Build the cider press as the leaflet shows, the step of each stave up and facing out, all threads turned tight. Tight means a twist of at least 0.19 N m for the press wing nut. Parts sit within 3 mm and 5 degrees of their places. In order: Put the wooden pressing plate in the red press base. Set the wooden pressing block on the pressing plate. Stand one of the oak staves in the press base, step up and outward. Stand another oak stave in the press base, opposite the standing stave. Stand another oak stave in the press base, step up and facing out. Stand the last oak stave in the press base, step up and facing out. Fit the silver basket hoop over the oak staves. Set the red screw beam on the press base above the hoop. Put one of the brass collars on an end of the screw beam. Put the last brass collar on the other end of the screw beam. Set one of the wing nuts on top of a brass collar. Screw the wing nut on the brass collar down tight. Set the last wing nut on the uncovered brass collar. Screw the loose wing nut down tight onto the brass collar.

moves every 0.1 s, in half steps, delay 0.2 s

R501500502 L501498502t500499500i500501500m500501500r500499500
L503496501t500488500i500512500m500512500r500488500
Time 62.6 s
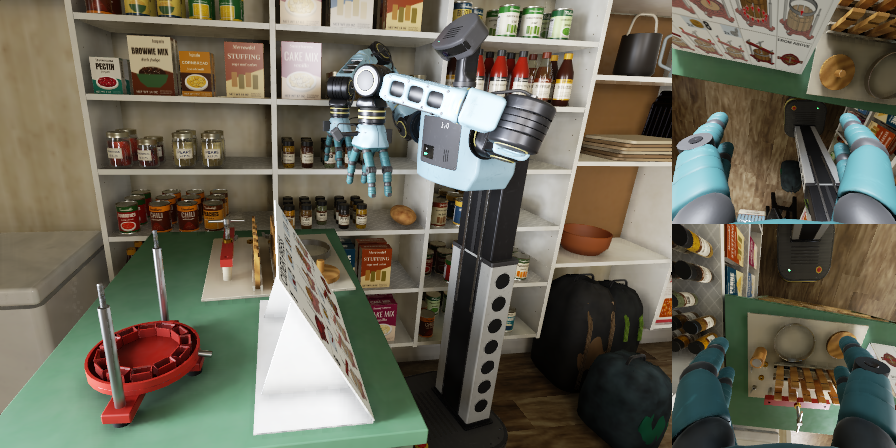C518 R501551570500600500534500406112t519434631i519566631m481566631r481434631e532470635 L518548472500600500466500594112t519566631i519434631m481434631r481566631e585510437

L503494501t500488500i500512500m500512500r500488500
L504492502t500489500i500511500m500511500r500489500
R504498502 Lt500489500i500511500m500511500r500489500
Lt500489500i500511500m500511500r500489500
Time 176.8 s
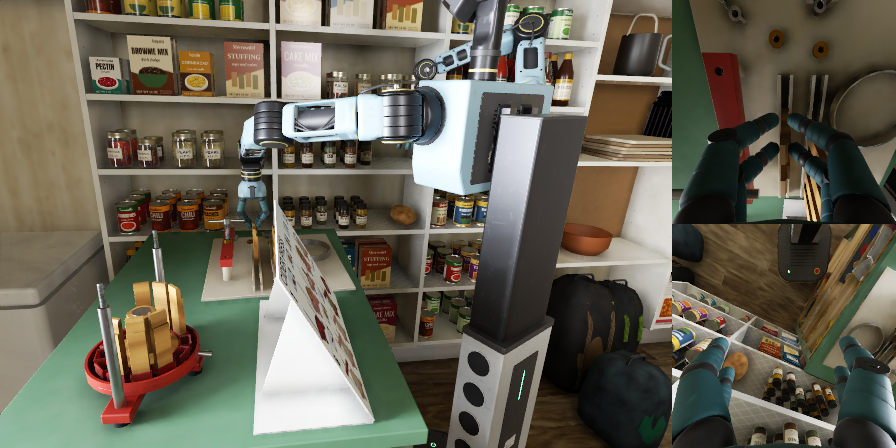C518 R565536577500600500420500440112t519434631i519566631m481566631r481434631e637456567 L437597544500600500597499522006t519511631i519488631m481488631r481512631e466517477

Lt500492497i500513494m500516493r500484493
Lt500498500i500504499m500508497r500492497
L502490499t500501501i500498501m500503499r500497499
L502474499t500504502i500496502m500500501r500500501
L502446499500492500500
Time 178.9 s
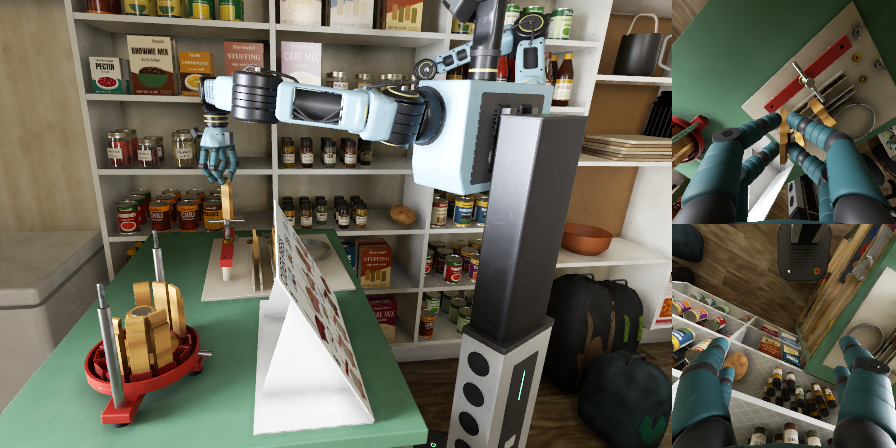C518 R565536577500600500420500440112t519434631i519566631m481566631r481434631e637456567 L422555508500600500545500589004t519510631i519490631m481489631r481511631e463502445

L454494379498452501500
L454496379497450499500
L454496379497450499500
L456494378498452501500m500506499
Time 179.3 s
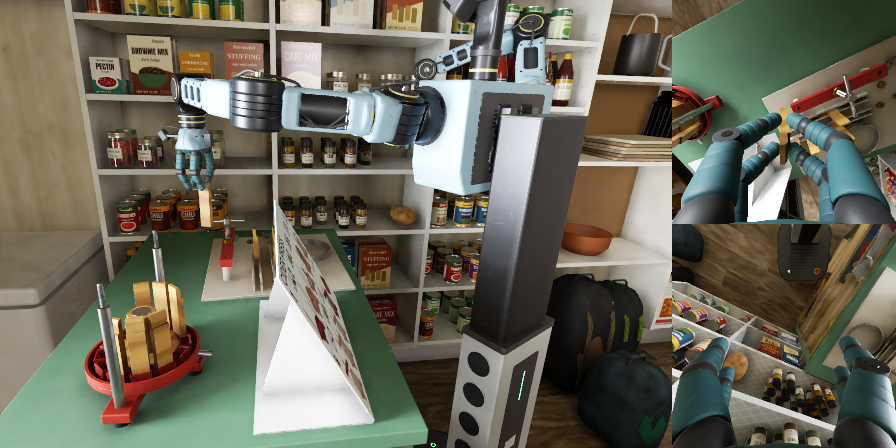C518 R565536576500600500420500440112t519434631i519566631m481566631r481434631e637456567 L414555488500600501519499598004t519510631i519490631m481489631r481511631e466505433

L458494378498452501500
L463494375498452501500
L468494374498452501500m500506498r500494498
L474494373498452501500
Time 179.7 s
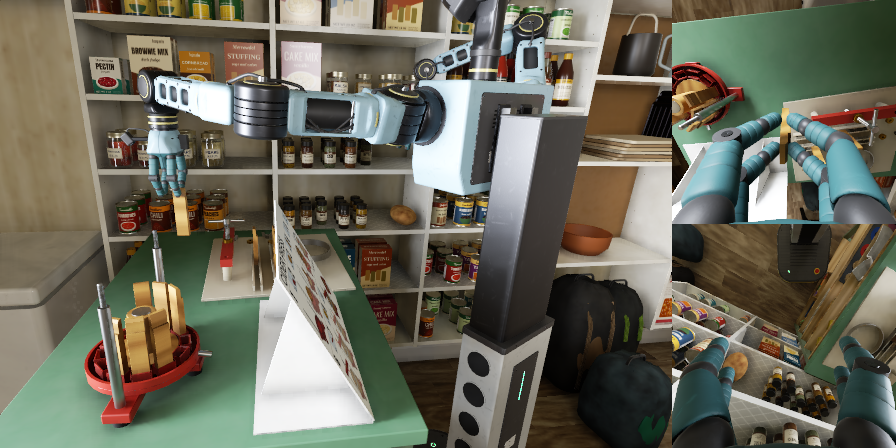C518 R565536577500600500420500440112t519434631i519566631m481566631r481434631e637456567 L406554467501600500490500599004t519510631i519490631m481489632r481511631e469507425

L478494372498452501500m500506497
L485494372498452501500
L491494370498452501500
L498494369498452501500
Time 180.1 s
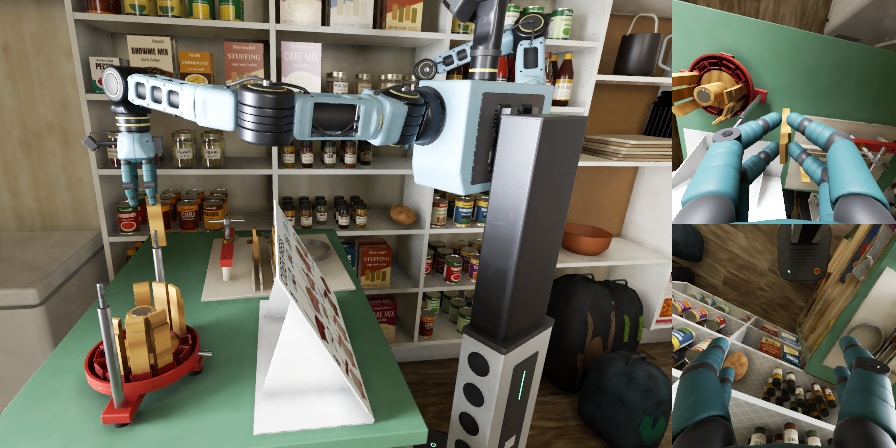C518 R565536577500600500420500440112t519434631i519566631m481566631r481434631e637456567 L401553446500600500463500593004t519510631i519490631m481490632r481511631e472508420

L500492369500452500500r500493497
L502498378500454500500m500506497
L502504392497458499500
L503516418497466499500
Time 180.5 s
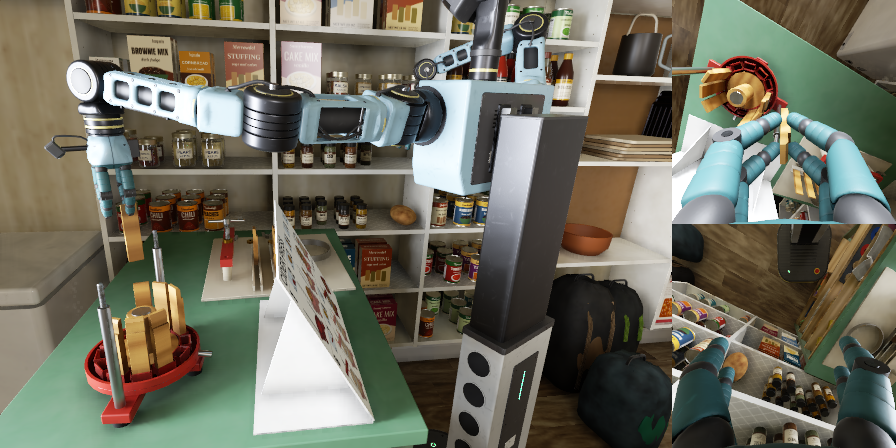C518 R565536577500600500420500440112t519434631i519566631m481566631r481434631e637456567 L399553424500600501438499579004t519510631i519490631m481489631r481511631e475510415

L502526450498474501500m500507497
L503528476498482501500
L503518491
hold
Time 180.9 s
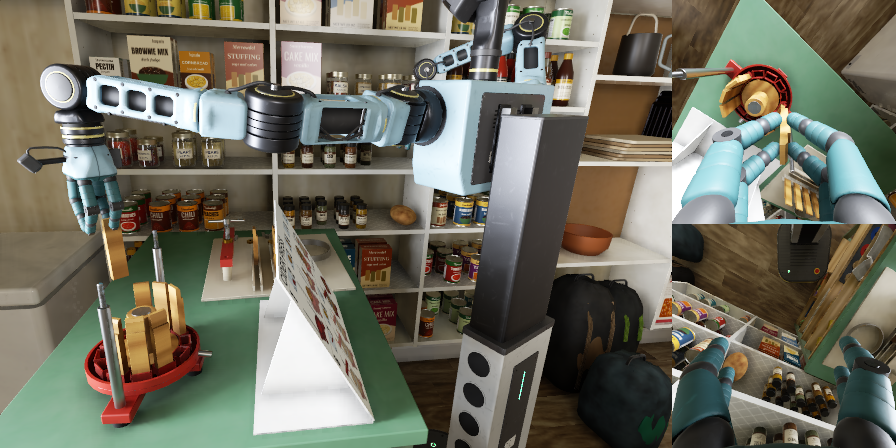C518 R565536577500600500420500440112t519434631i519566631m481566631r481434631e637456567 L399556411501600501424500565004t519510631i519490631m481489631r481510631e475510414

hold
hold
Lm500508498
Lr500493498
L506498501
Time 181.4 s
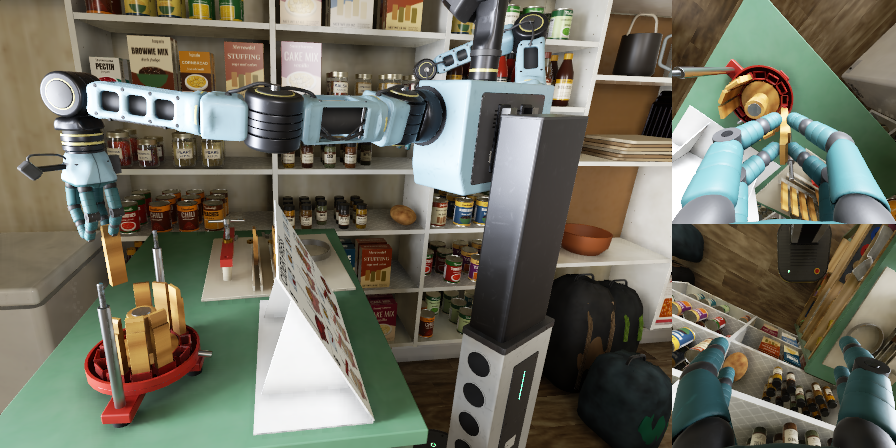C518 R565536577500600500420500440112t519434631i519566631m481566631r481434631e637456567 L399558410500600500422500563004t519510631i519490631m481489631r481510631e476510414

Lm500508497r500492497
hold
hold
L507510503
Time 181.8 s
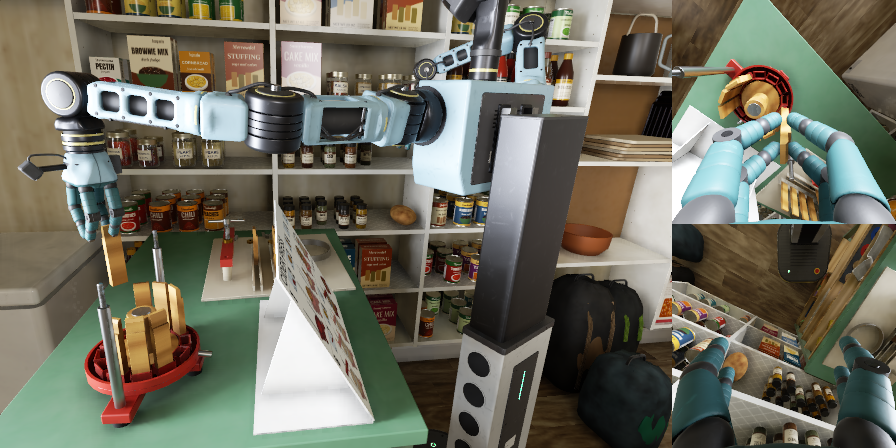C518 R565536577500600500420500440112t519434631i519566631m481566631r481434631e637456567 L399558410500600500422500563004t519510631i519490631m481490632r481511632e476510414

L508528504501500502500
L507560503
L506584501m500508496
L504598499r500491496
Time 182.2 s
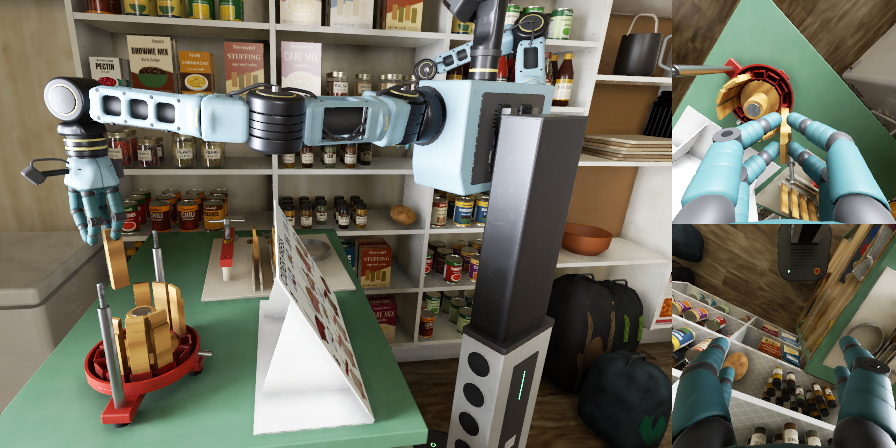C518 R565536577500600500420500440112t519434631i519566631m481566631r481434631e637456567 L400561411500600500422500563004t519510631i519490631m481490632r481511631e476510413

L504598499
L504580499
L504560499
L504544499
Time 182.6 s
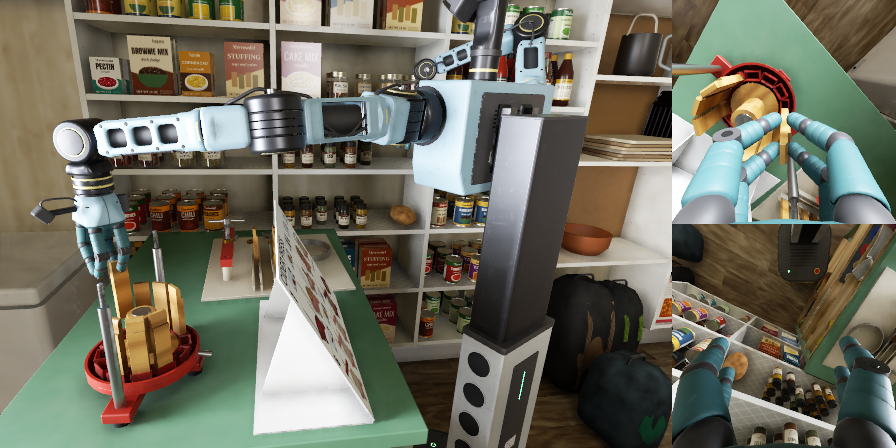C518 R565536577500600500420500440112t519434631i519566631m481566631r481434631e637456567 L400577411500600500422500563004t519510631i519490631m481490631r481510631e476512413

L504536499
L504530499
L503528498
L503520498m500509496
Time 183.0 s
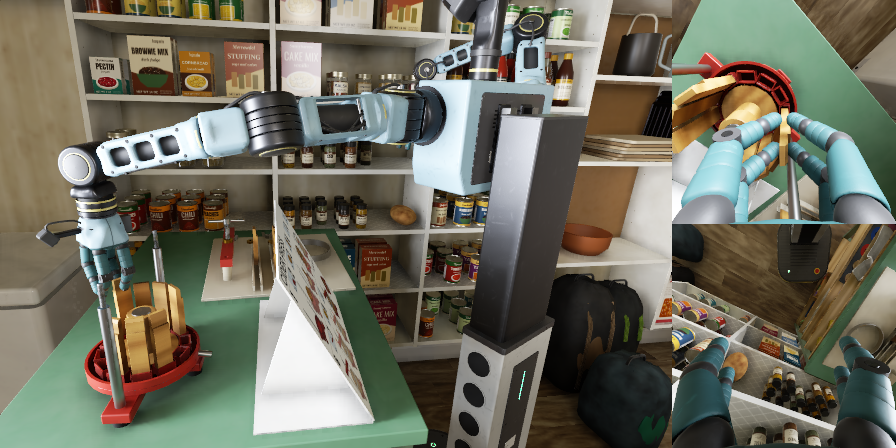C518 R565536577500600500420500440112t519434631i519566631m481566631r481434631e637456567 L400585411500600501422500563004t519510631i519490631m481489631r481510631e475512415

L503520498498500501500
L501518497m500512496
Lr500495501
Lm500514495r500496501
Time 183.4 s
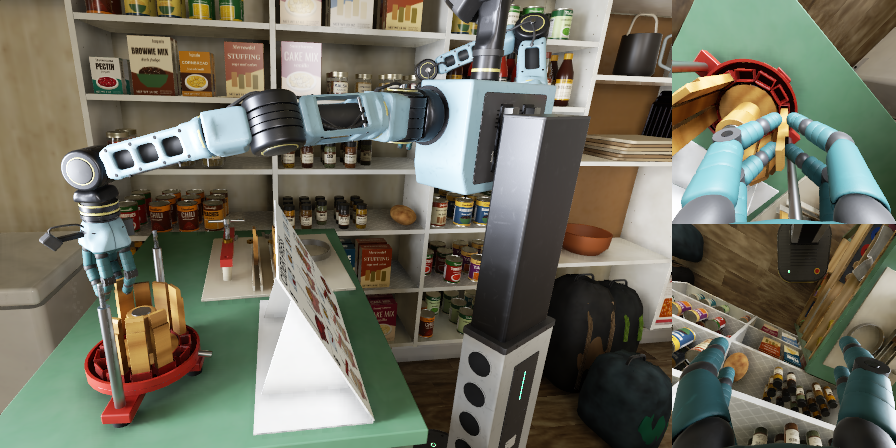C518 R566537577500600500420500440112t519434631i519566631m481566631r481434631e637456567 L401586412499600501422498563004t519510631i519490631m481486632r481507628e474512416

Lm500515495r500497502
L501512497r500498503
L501504497m500516494r500499503
L501492497m500516494r500499503
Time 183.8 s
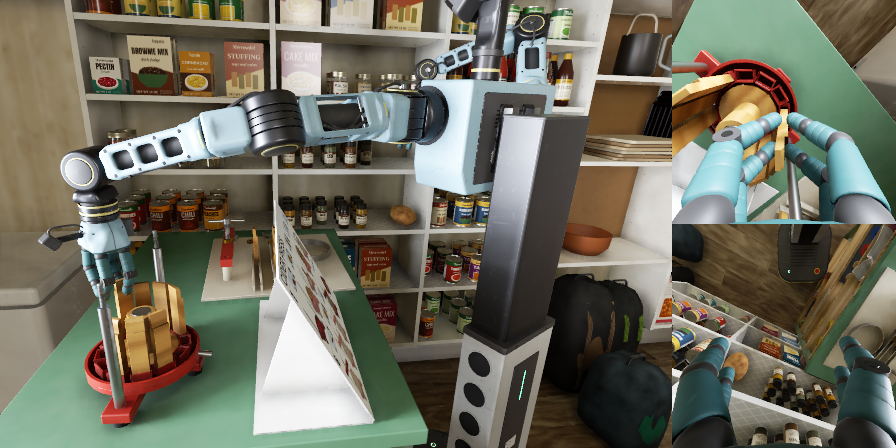C518 R566536577500600500420500440112t519434631i519566631m481566631r481434631e637456567 L401586411499600502422498563004t519510631i519490631m481486632r481507628e474513416

L501478497m500517494
L502468496m500515493r500498501
L503462498
L504466499r500492498
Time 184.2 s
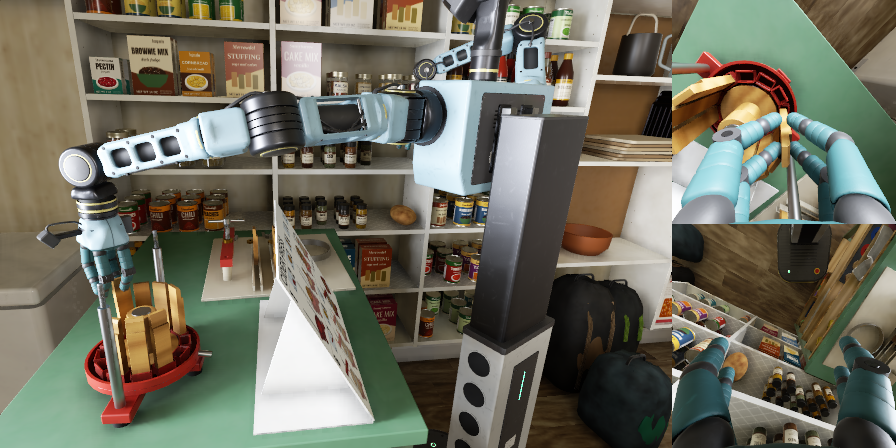C518 R565536577500600500420500440112t519434631i519566631m481566631r481434631e637456567 L400585411500600501422499563004t519510631i519490631m481492631r481513633e475512415

Lm500509495r500491497
Lm500507496r500490496
Lm500506497r500489495
Lr500488495
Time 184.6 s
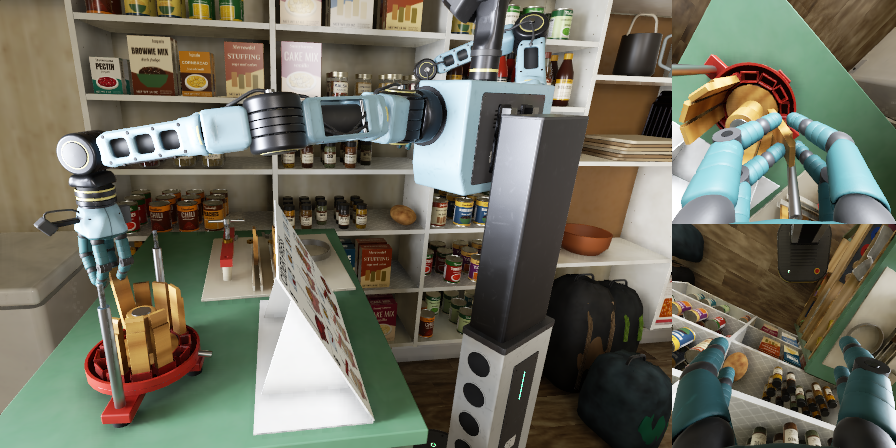C518 R566536577500600500420500440112t519434631i519566631m481566631r481434631e637456567 L400580411499600500422499563004t519510631i519490631m481495629r481515634e476512413

Lm500506498r500488495
Lm500505498r500487494
Lm500505498
Lm500505498r500487494
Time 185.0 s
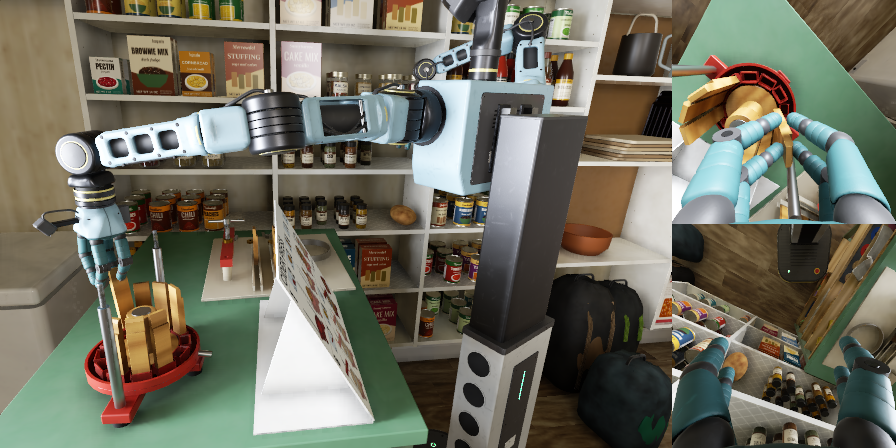C518 R565536577500600500420500440112t519434631i519566631m481566631r481434631e637456567 L400580411499600500422499563004t519510631i519490631m481493630r481513633e476512413

Lr500488494
Lr500488494
L504498499r500488494
Lm500507497
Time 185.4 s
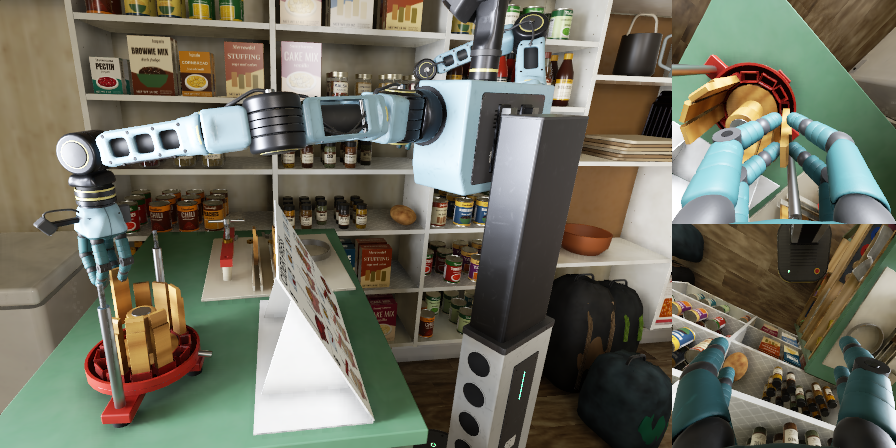C518 R565536577500600500420500440112t519434631i519566631m481566631r481434631e637456567 L400580411499600500422499563004t519510631i519490631m481490631r481511631e476512413

hold
hold
hold
L504500499505500507500
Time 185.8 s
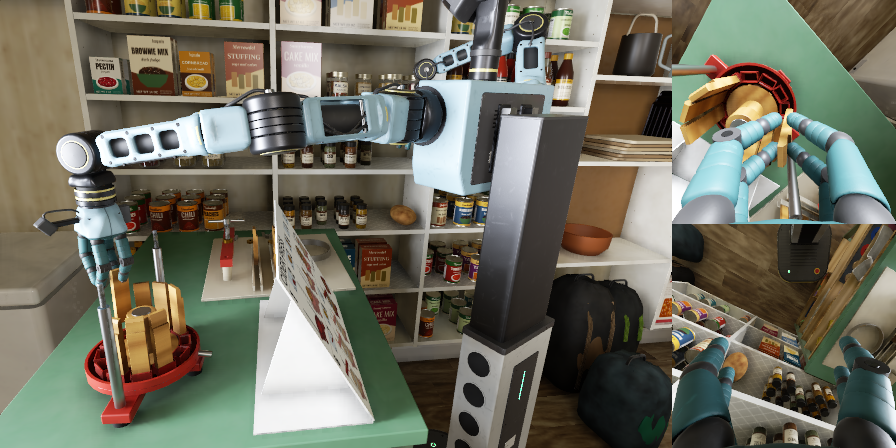C518 R565536577500600500420500440112t519434631i519566631m481566631r481434631e637456567 L400580411499600500422499563004t519510631i519490631m481489631r481510631e476512413

L506504498512500514500m500509497e527512469
L508508494517500522500
L512508492521500527500r500490496
L512508492521500527500m500510496
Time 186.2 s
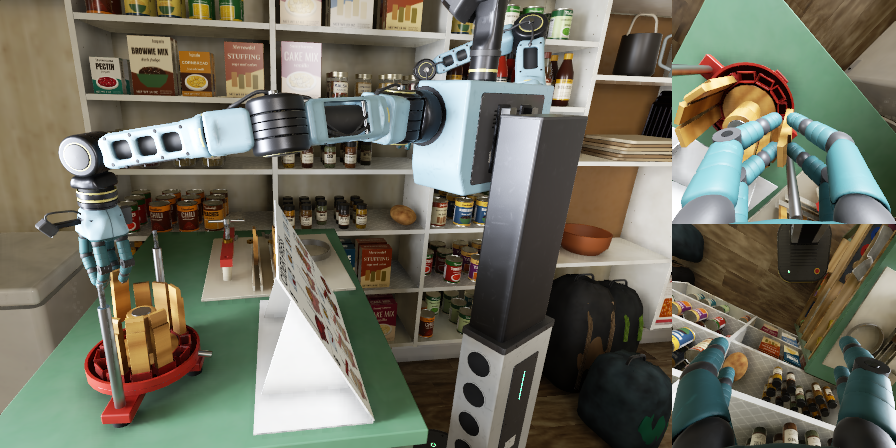C518 R565536577500600500420500440112t519434631i519566631m481566631r481434631e637456567 L400581411495600504423494563004t519510631i519490631m481489631r481509630e478512411

L511506495519500524500
L508504497514500517500
Lm500510496
hold
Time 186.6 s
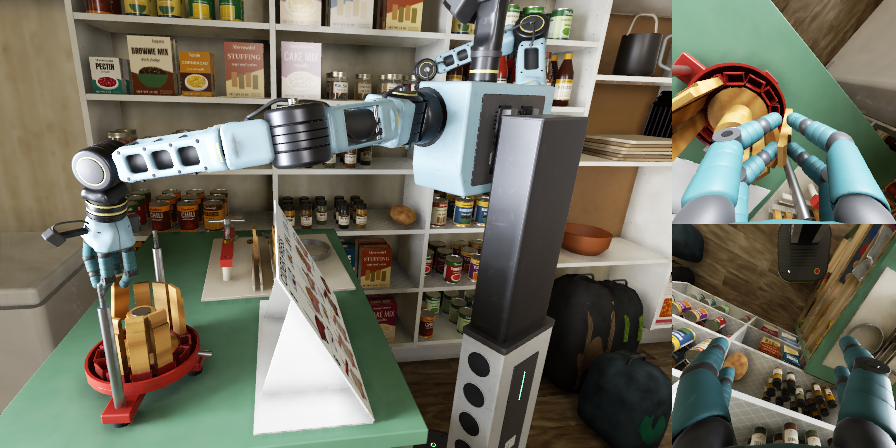C518 R565536576500600500420500440112t519434631i519566631m481566631r481434631e637456567 L401582410481597515425476561004t519510631i519490631m481489631r481510631e487515402

L503498501r500490496
Lm500511496
hold
L503496501497500495500
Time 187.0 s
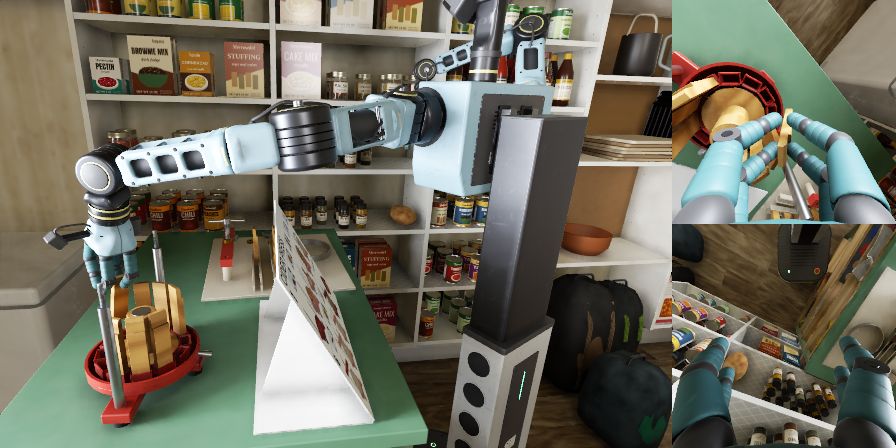C518 R565536577500600500420500440112t519434631i519566631m481566631r481434631e637456567 L401582410478596517425472561004t519510631i519490631m481489631r481510631e489516401

L499496503488500486500r500490496
L497498507480500475500m500511495
L494498509473500468500
L494500509471500464500
